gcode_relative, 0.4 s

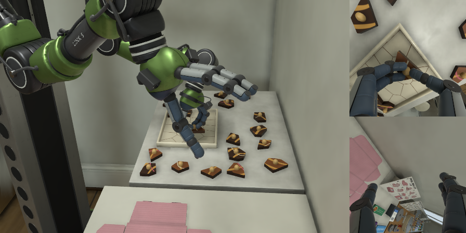R 775 -233 418, 85 -1 -53, 53 1 85, 126, tips 0 -75 146, 12 74 147, -12 74 147. L 414 259 54, 2 4 -100, -29 -96 -4, 5, tips 0 11 129, 12 -10 131, -12 -11 131. Base. Camera 1006 -660 687, -52 71 -47, 82 57 -4

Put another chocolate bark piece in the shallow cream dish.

T1 G91 G1 X0.0 Y-0.4 Z-0.1
T2 G91 G1 X-1.4 Y-6.9 Z-6.5 A-0.1 B-0.1 C-2.1 S0.0
T2 M100 (thumb) 0.0 0.9 0.9
T2 M100 (middle) 0.0 -0.9 0.0
